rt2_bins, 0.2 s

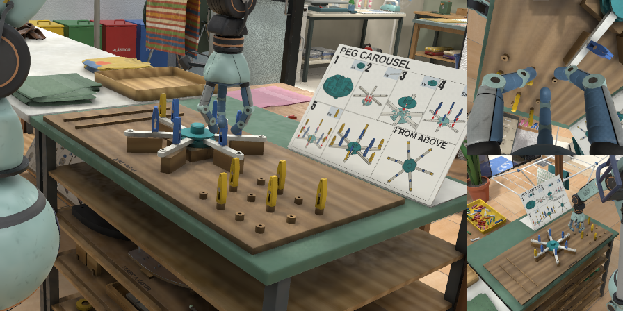R 430 -33 976, 3 0 -100, 100 -1 3, 31, tips 0 -23 146, 21 12 146, -20 12 147. Base. Camera -295 -907 1302, 62 71 -32, 77 -63 8

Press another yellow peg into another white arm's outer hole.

0 123 97 119 129 129 129 200 128 128 128 128 128 128 128 128 128 128 128 128
